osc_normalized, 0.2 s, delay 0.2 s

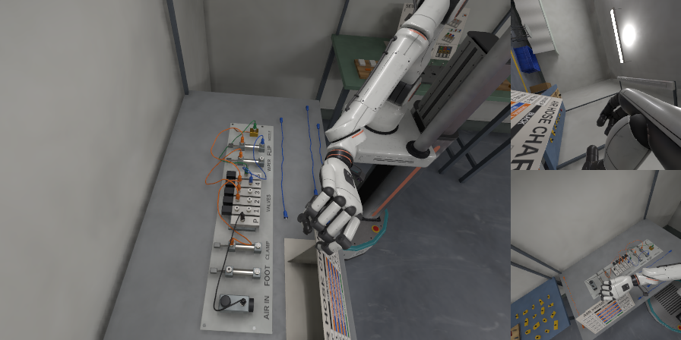R 452 637 349, 57 60 -57, -24 78 58, 26, tips 24 33 154, 23 99 156, 9 62 105, -14 57 94, -30 55 85. Base. Camera 596 859 903, -2 -60 -80, -100 -4 6

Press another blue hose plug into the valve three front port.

[0.004, -0.002, -0.001, 0.000, 0.000, 0.000, 0.62, 0.000, 0.000, 0.000, 0.000, 0.000, 0.000, 0.000, 0.000, 0.000, 0.000, 0.000, 0.000, 0.000, 0.000, 0.000, 0.000, 0.000, 0.000]
